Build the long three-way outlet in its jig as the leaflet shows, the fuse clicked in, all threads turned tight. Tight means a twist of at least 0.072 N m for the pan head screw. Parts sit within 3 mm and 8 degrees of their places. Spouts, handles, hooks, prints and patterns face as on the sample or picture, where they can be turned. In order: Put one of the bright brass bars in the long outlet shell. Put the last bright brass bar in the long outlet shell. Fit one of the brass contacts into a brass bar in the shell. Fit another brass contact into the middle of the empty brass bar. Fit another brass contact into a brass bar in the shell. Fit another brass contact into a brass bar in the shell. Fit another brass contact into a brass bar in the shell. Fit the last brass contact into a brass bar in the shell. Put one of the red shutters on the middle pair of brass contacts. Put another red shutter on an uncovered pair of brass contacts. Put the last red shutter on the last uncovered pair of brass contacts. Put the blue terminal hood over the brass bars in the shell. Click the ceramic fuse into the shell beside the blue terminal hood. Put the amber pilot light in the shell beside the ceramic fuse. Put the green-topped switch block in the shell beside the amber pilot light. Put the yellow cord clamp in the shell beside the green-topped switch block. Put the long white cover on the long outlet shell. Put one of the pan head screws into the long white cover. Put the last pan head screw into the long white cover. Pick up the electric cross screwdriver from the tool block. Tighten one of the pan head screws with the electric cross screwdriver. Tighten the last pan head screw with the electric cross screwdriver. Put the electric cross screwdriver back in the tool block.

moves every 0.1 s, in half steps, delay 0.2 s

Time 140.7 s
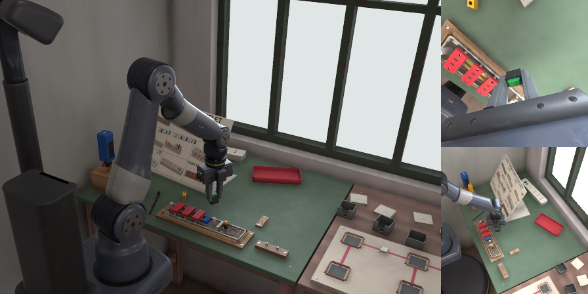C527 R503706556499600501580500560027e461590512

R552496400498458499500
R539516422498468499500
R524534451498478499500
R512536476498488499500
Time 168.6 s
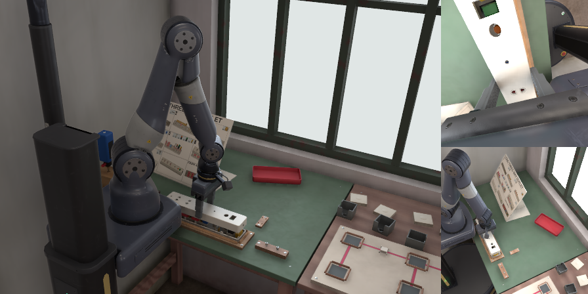C527 R494710542492600504451500413057e479569534

R498518499
R500514500
R500508500
R500506500
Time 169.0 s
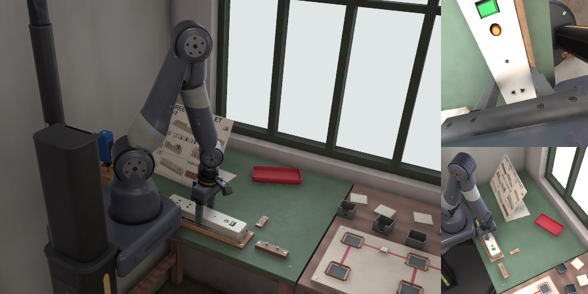C527 R494714542493600504451500413057e484572536

R499504502
hold
R500504500
hold
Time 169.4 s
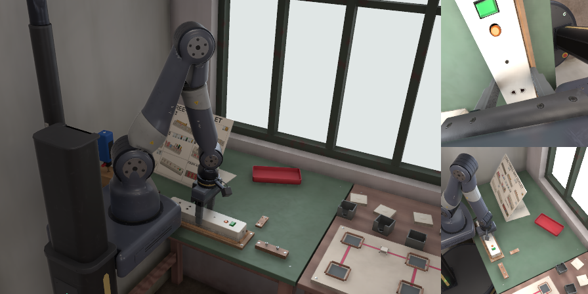C527 R494715542493600504451500413057e486573536

hold
R500500500502500501510
R500500500502500501505
hold
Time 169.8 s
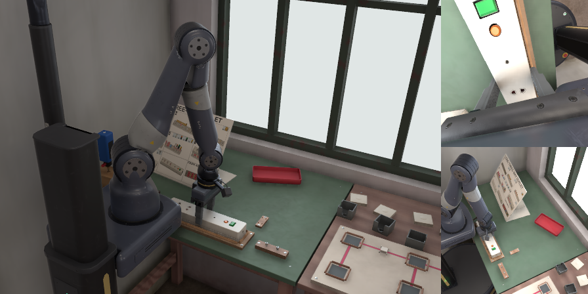C527 R494715542493600504451500413057e486573536

hold
hold
hold
hold
hold
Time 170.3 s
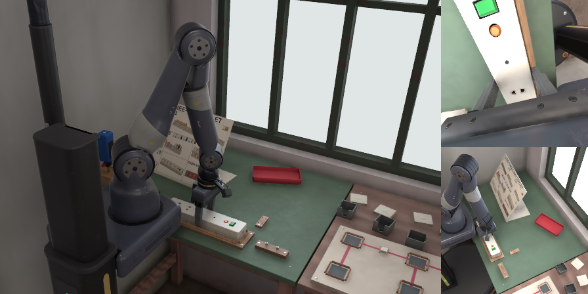C527 R494716542492600504451500413062e487573536

hold
hold
R499500502
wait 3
R500490500
R500476500
R505460496
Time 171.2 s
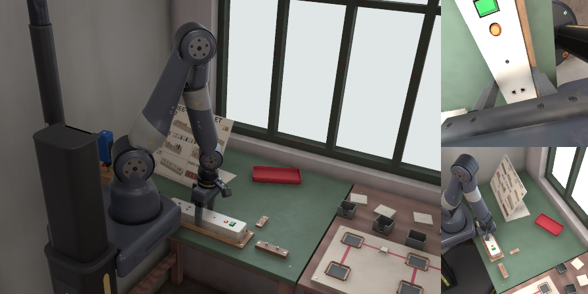C527 R494715542492600504451500413062e487573536

R514454490500500500464
R542462475498500499500
R572478460
R589494449498500496500
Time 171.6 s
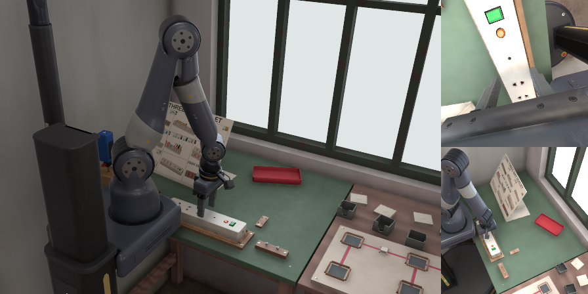C527 R496708542492600504451500413056e477568533

R594504446496500495500
R595510447496500495500
R596512445496500495500
R595516447496500495500
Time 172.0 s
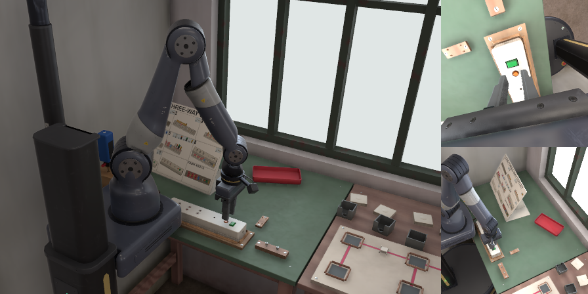C527 R516706530495600503451500413026e481570527

R591518449496500495500
R580524455
R558526465498500496500
R534522480
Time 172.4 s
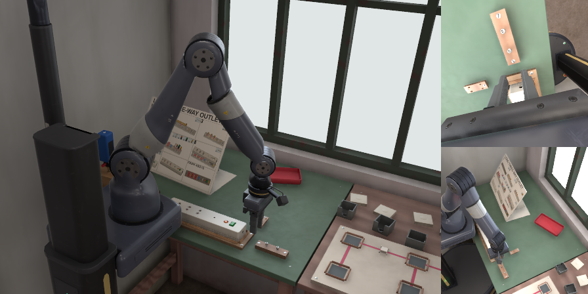C527 R536710519498600501451500413026e493576521

R515514493
R503506499
R500502500
hold
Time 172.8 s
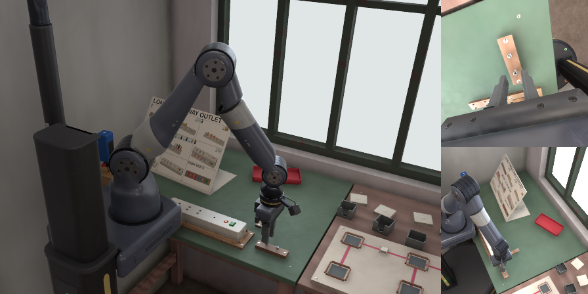C527 R543714515499600500451500413026e500581519

hold
R497504501
R497510501500500500492
R496512499
R497512498
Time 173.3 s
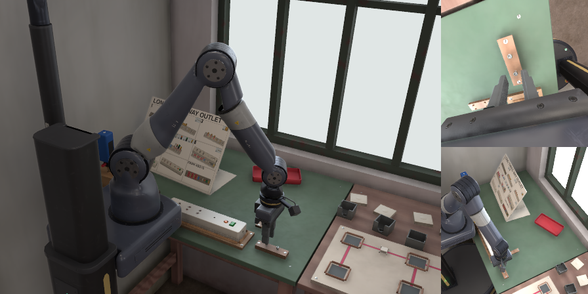C527 R543715515499600500451500413026e501582519

R498512499
R500510500
R499506502
R499504502
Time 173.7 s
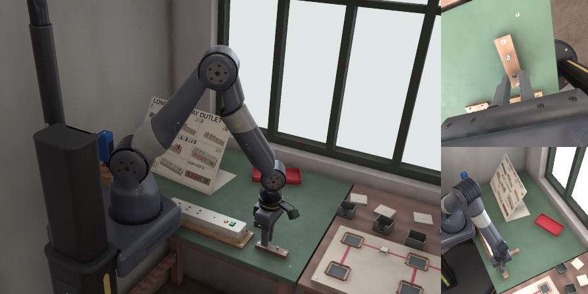C527 R542718515499600500451500413018e503584518

hold
hold
R498498499500500500488
hold
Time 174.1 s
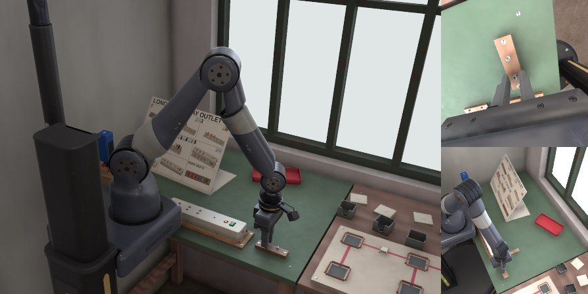C527 R543719515499600500451500413018e504584518

hold
hold
hold
hold
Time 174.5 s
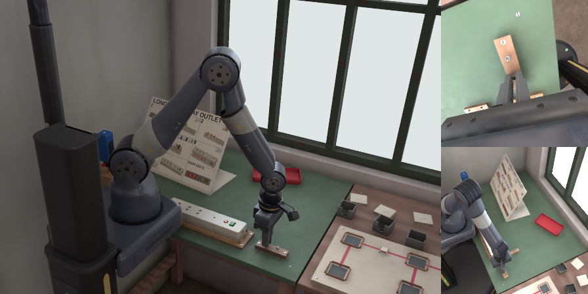C527 R542719515499600500451500413008e504584518

R500490500
R497476501
R487464508
R471454517
R446450533
R421450547
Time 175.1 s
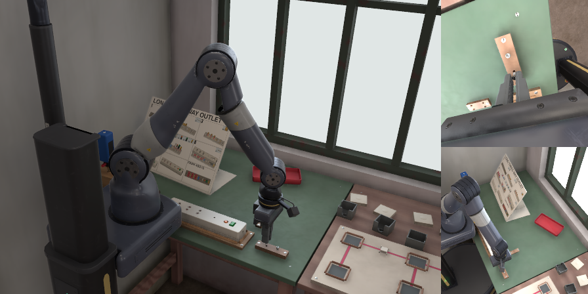C527 R541714515499600500451500413008e500581519

R404454555
R401462555
R400472557
R402484556
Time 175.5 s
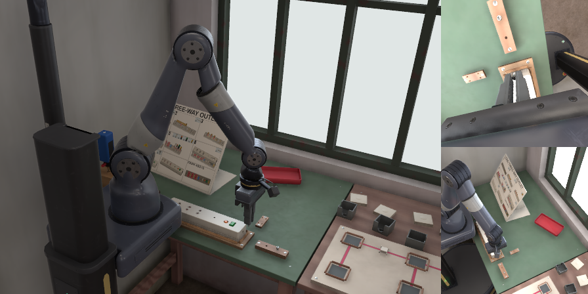C527 R526703524500600500451500413008e484571524

R422502546
R448518530
R473522515
R491516506
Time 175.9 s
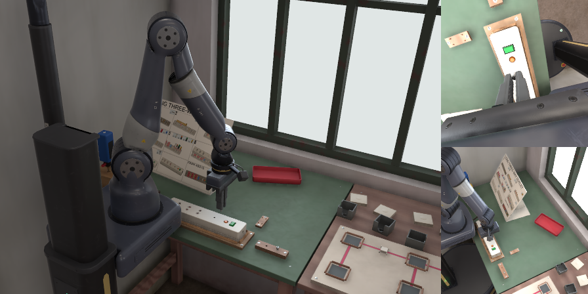C527 R506700536500600500451499413008e469565529

R499508502
hold
R500500500
hold
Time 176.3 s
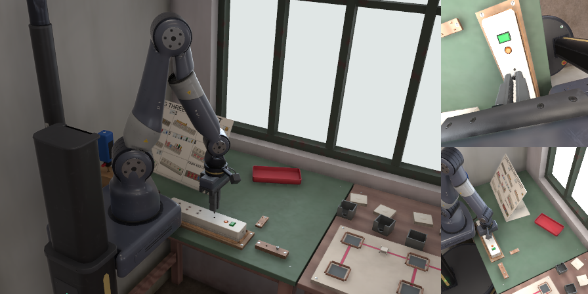C527 R503703538499600500451499413008e472566530

R500502500
R500506500
R501512498
R499516497
R500514500
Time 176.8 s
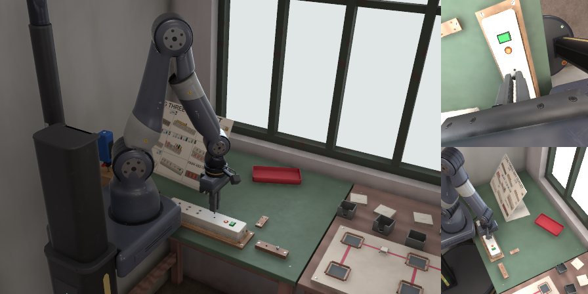C527 R503704538499600500451500413008e473566531

R500512500
R500512500
R500510500
R500506500
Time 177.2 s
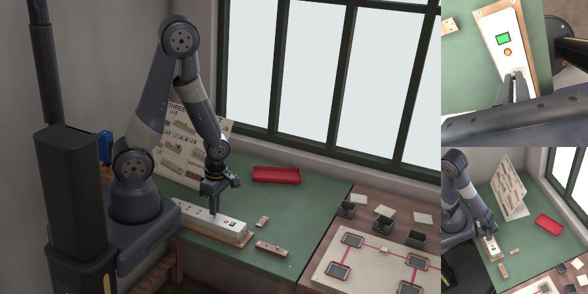C527 R503707538499600500451500413008e477568532

hold
hold
R500504500
R500506500
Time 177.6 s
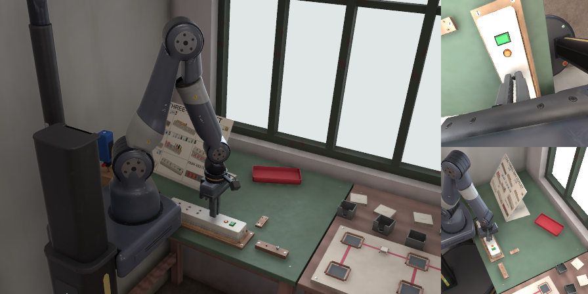C527 R503709538499600500451500413008e479569532

R500506500
R500506500
hold
R500502500501500498506
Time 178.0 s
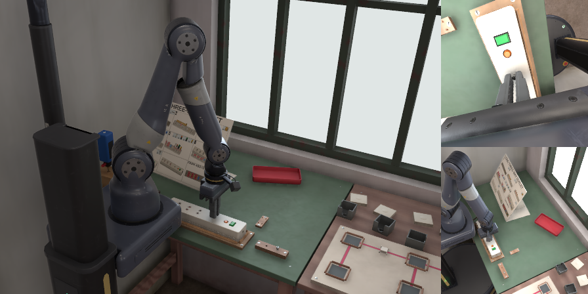C527 R503710538499600500451500413008e480570532

hold
hold
hold
hold
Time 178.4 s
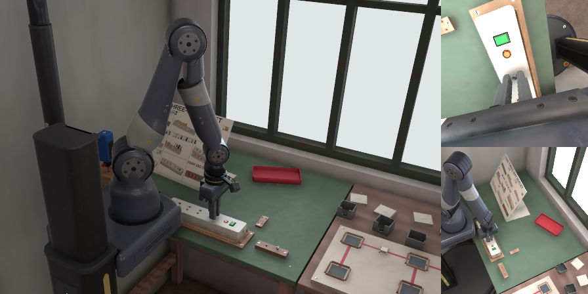C527 R503711538500600500451500413014e481570532

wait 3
R500492500
R501482498500498500512
R510474492500496500500
R525470485499494502500
R551476472501486503500
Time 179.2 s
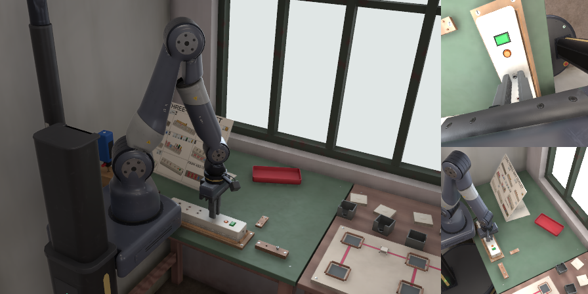C527 R503709538500600500451500413018e479569532

R576488458502478504500
R589502449502474504500
R593508447502470504500
R590512448499468504500
